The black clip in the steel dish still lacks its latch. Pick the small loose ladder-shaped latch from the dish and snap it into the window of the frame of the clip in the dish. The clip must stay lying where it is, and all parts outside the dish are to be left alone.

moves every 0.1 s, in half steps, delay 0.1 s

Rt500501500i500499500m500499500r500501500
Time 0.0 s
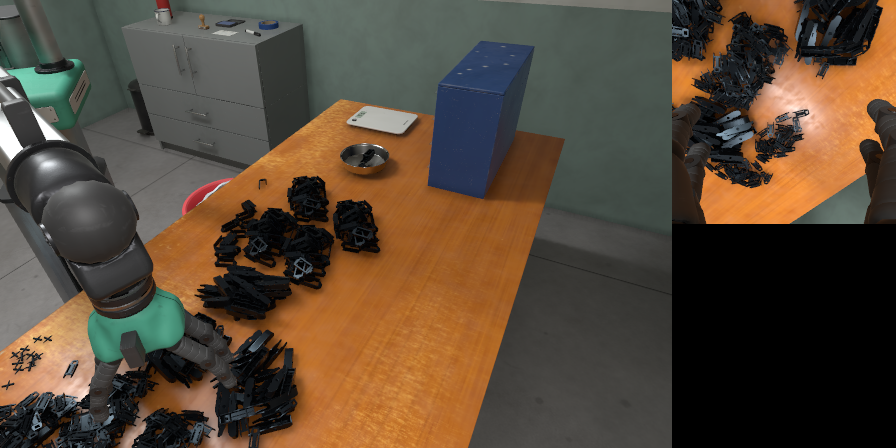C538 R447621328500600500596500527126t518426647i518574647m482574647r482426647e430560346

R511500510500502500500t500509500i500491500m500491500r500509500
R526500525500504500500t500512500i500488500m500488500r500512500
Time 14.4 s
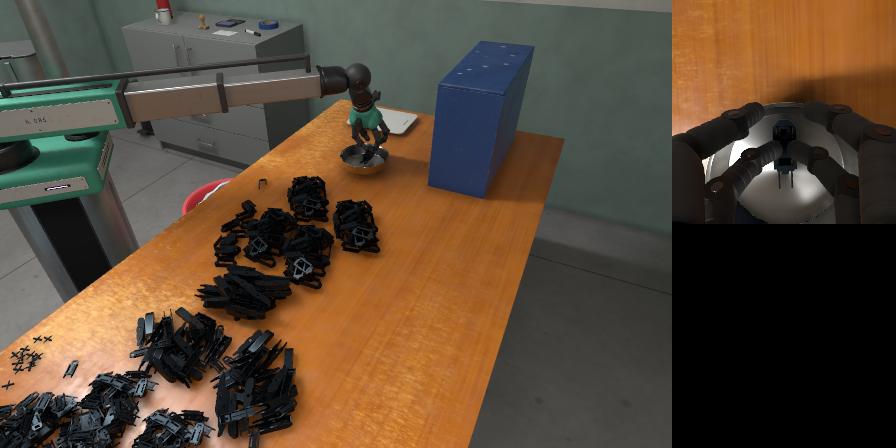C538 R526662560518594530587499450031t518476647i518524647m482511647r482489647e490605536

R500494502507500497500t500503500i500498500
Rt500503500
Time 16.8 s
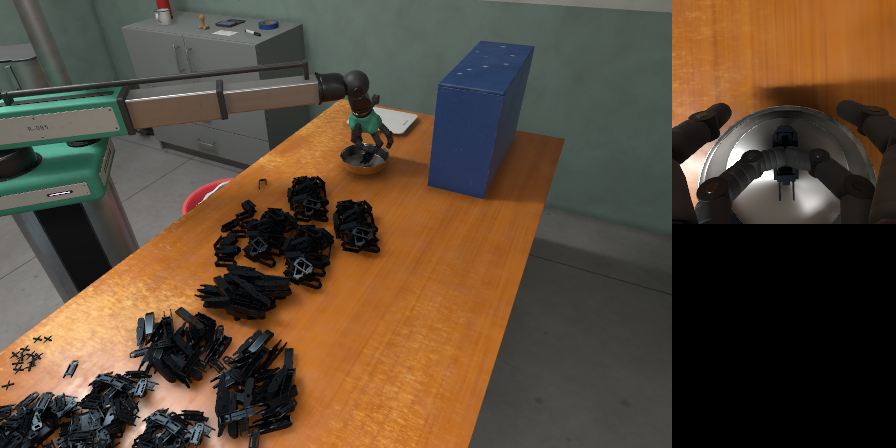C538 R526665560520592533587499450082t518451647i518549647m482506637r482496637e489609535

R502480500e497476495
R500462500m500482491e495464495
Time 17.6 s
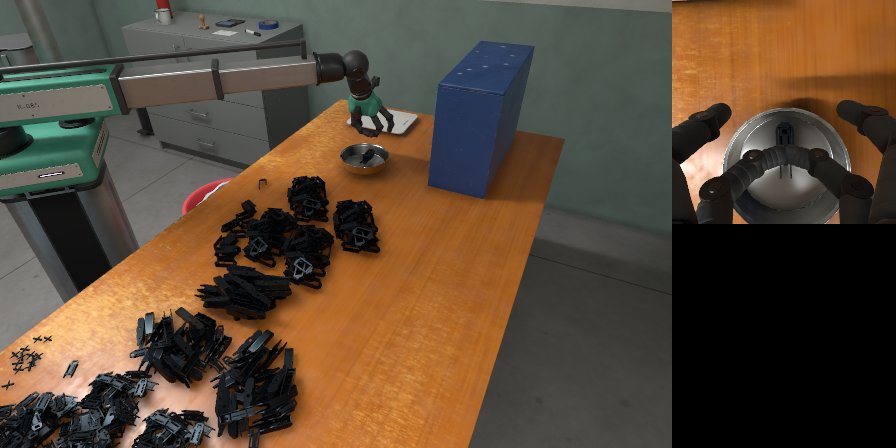C538 R526649560521591535587499450082t518451647i518549647m482506640r482496640e488592534

R500452500e500458500
R500464500e503460505
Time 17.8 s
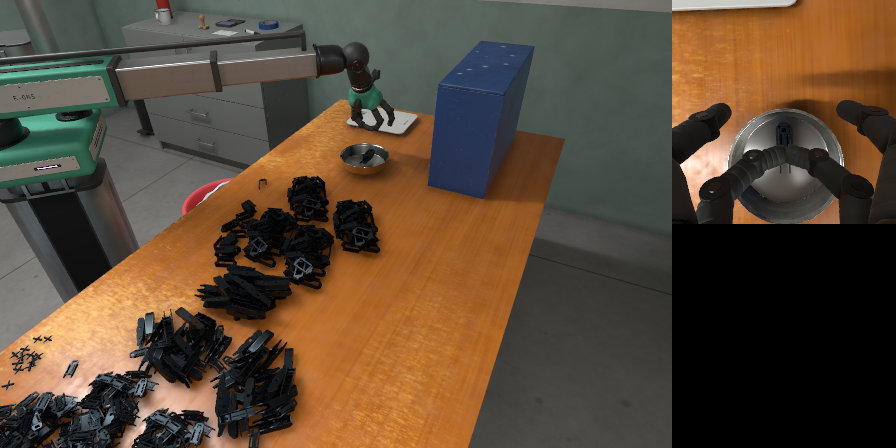C538 R526644560521591535587499450082t518451647i518549647m482506640r482496640e489587534

R500482500e503480505
hold
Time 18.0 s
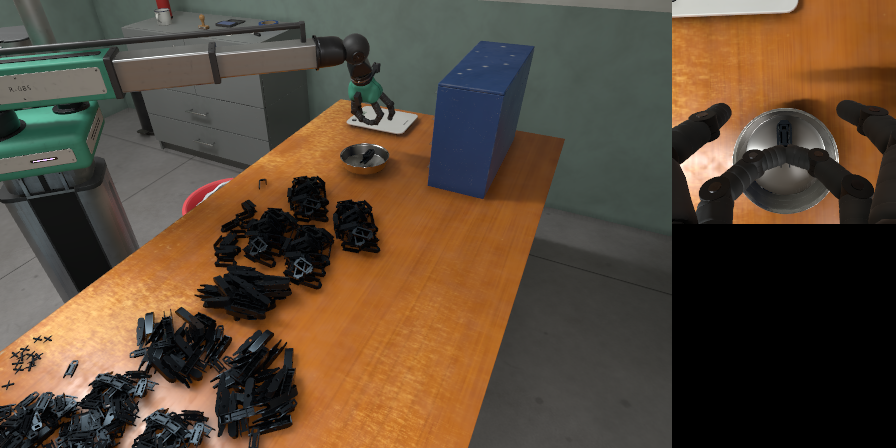C538 R526640560520592534587499450082t518451647i518549647m482506640r482496640e489584535

hold
hold
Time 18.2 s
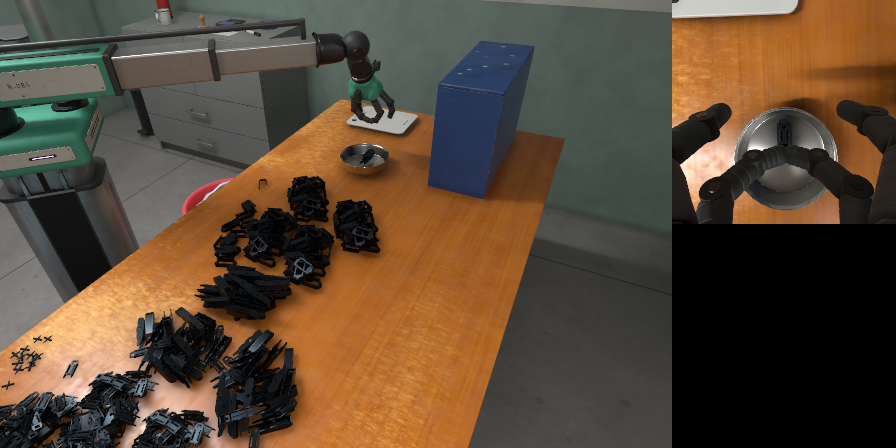C538 R526641560520592533587499450082t518451647i518549647m482506640r482496640e489584535

hold
R488500498t500503500i500496500m500522506r500478506
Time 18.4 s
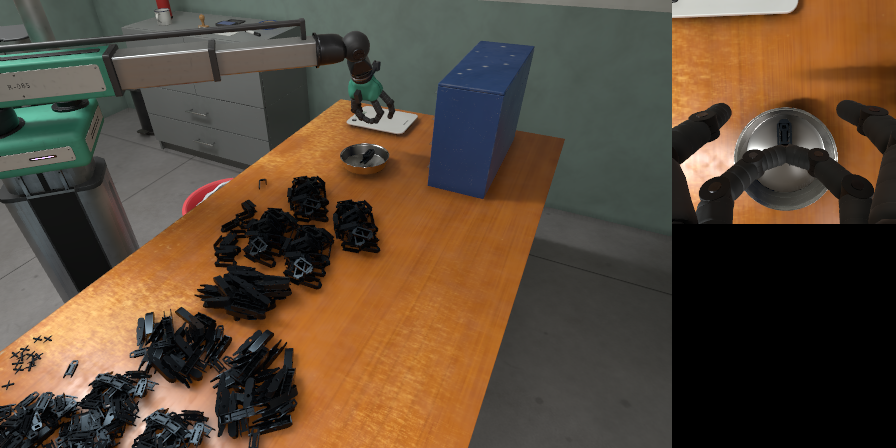C538 R526641560520592533587499450082t518451647i518549647m482506640r482496640e489584535

R475500494t500501500i500498500m500543507r500455507
R463500490m500541506r500457506
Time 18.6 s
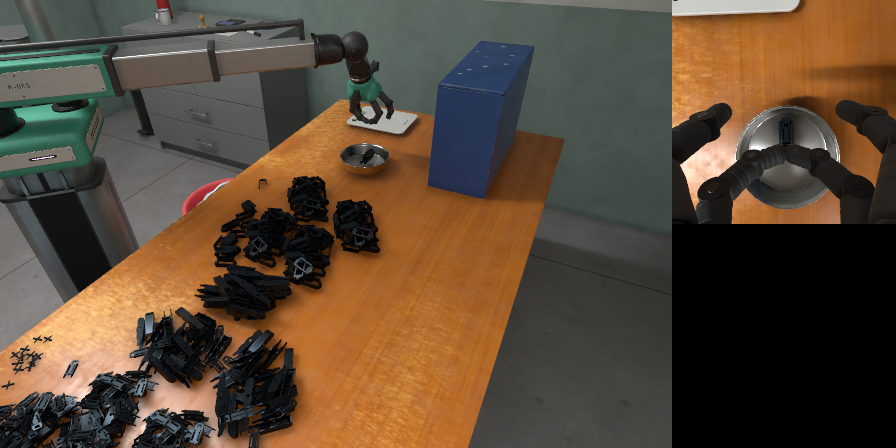C538 R523641560520592533587499450078t518453647i518547647m482522645r482480645e486584534

R455500488
R451500488
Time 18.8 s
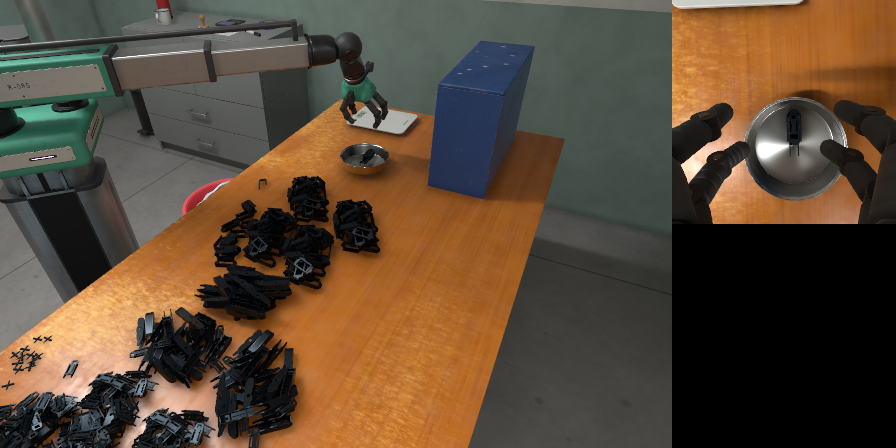C538 R518641558520592533587499450079t518453647i518547647m482545647r482455647e481584533

R453500488
R461500489m500501500r500499500
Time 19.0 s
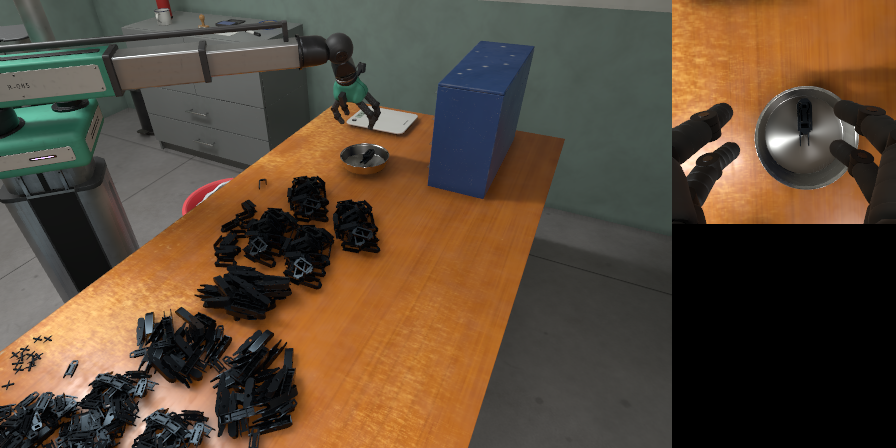C538 R513641557520592534587499450079t518452647i518547647m482548647r482452646e476584531

R471500493
R484500497
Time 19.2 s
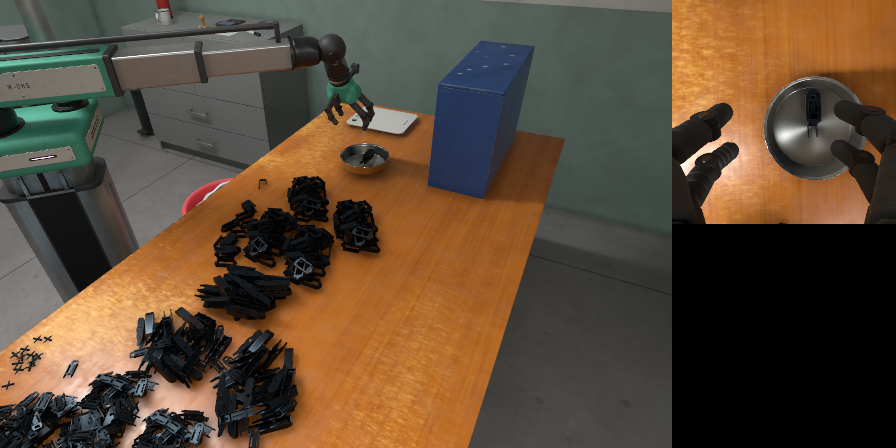C538 R509641556521592534587499450079t518452647i518547647m482548647r482452646e472584531

R496500499m500499500
hold
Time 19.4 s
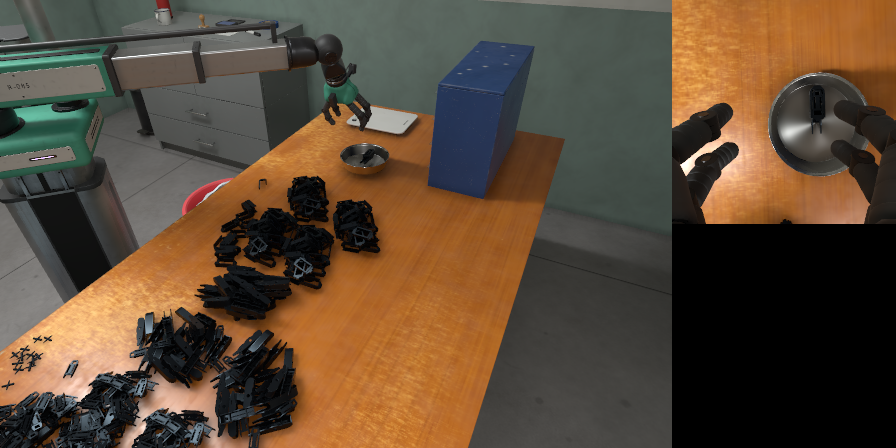C538 R509641556520592534587499450079t518452647i518547647m482548647r482452647e472584531

hold
hold
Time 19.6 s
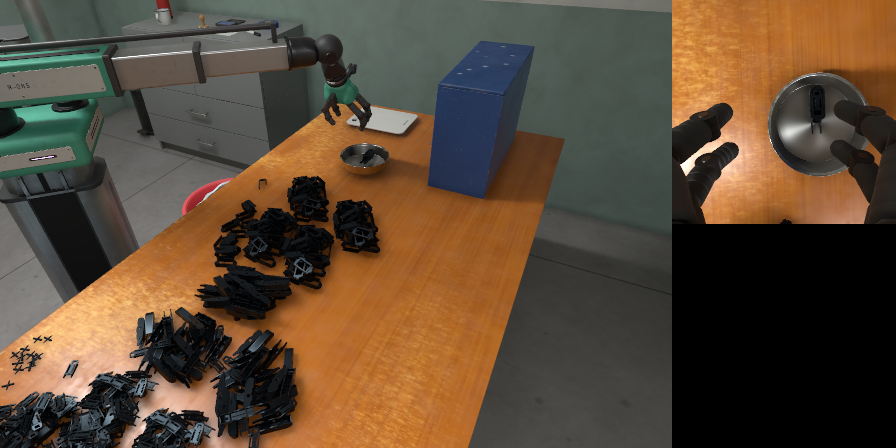C538 R509641556520592534587499450079t518452647i518547647m482548647r482452647e472584530

hold
hold
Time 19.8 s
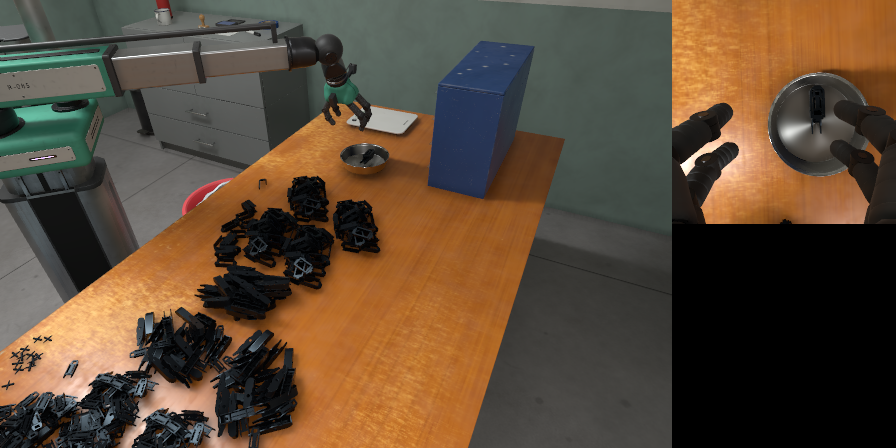C538 R509641556520592534587499450079t518452647i518547647m482548647r482452647e472584530

hold
hold
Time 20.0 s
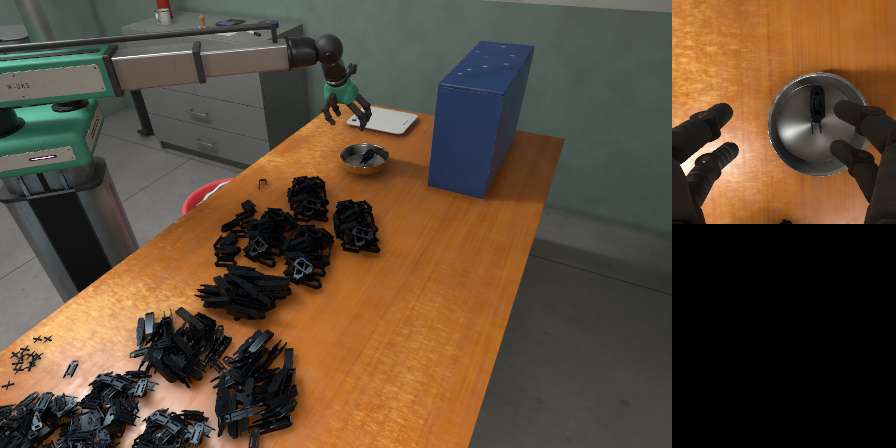C538 R509641556520592534587499450079t518452647i518547647m482548647r482452647e472584530

done
